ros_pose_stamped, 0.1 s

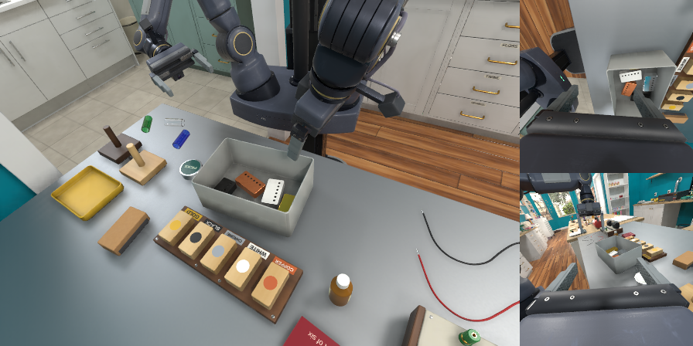R 383 -166 177, 48 86 -15, 86 -50 -10, 110. L 500 177 165, -20 -28 -94, 95 -30 -12, 103. Camera 889 276 502, -59 -34 -74, -38 92 -12
right_pose: {position: {x: 0.3833, y: -0.1661, z: 0.1770}, orientation: {x: -0.675, y: -0.349, z: -0.543, w: 0.358}}
right_gripper: {position: 0.1100}
left_pose: {position: {x: 0.5000, y: 0.1769, z: 0.1649}, orientation: {x: 0.788, y: 0.590, z: -0.166, w: 0.051}}
left_gripper: {position: 0.1033}

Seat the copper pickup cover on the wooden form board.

right_pose: {position: {x: 0.3832, y: -0.1664, z: 0.1770}, orientation: {x: -0.674, y: -0.349, z: -0.544, w: 0.358}}
left_pose: {position: {x: 0.5125, y: 0.1375, z: 0.1618}, orientation: {x: 0.810, y: 0.578, z: -0.097, w: 0.019}}
left_gripper: {position: 0.0700}
